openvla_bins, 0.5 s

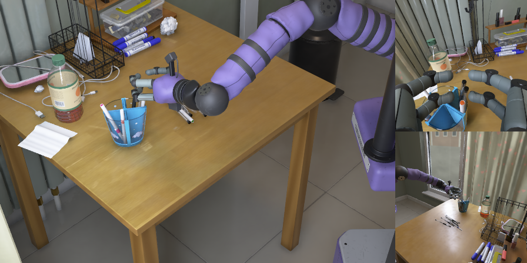R -142 -129 1496, -69 -23 68, 71 -33 62, 20, tips 18 -18 130, 18 18 130, -18 19 131, -18 -19 131. Camera 1049, -2 -76 -65

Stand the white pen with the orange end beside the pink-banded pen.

125 138 138 128 128 128 41 128 128 128 128 128 128 128 128 128 128 128 128
